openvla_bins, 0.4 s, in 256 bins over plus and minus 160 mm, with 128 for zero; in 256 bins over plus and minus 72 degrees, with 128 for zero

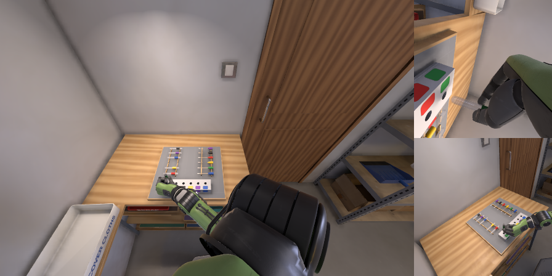R -207 209 708, -19 -36 91, -98 14 -15, 2, tips 15 34 125, 16 59 126, 6 44 72, -10 40 64. Base. Head -51 44. Camera 759, 0 -72 -69

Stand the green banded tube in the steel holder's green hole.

128 129 129 128 128 128 0 128 128 128 128 128 128 128 128 128 128 128 128 128 128 128 128 128
